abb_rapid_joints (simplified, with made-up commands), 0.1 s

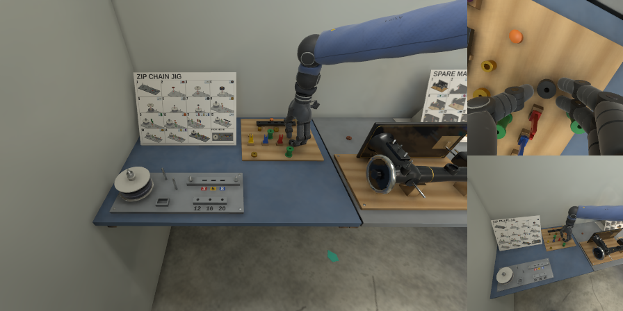R joints 115 40 -128 96 -67 17 -51, 817 -328 41, 0 0 -100, -97 -25 0, 35, tips 0 -29 177, 15 28 178, -15 28 178. Torso joints 553. Base. Head -5 43. Camera 139 -13 594, 73 -6 -68, -9 -100 0
MoveAbsJ [114.9,39.8,-127.6,95.6,-67.1,16.6,-51.4], v10, fine, tool0;
g_MoveTo 34.7;
Set_thumb [0.0,-29.2,176.5];
Set_index [15.2,28.1,178.0];
Set_middle [-15.2,27.9,177.8];
Set_torso [553.0];
Set_base [0.0,0.0,0.0];
Set_head [-5.2,42.6];

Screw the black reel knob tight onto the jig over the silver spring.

MoveAbsJ [114.1,39.9,-127.6,95.6,-66.6,15.9,-51.2], v80, fine, tool0;
g_MoveTo 34.9;
Set_thumb [0.0,-30.1,176.5];
Set_index [15.2,28.2,178.0];
Set_middle [-15.2,28.4,177.8];
Set_base [-0.1,0.1,0.0];
Set_head [-5.1,42.7];
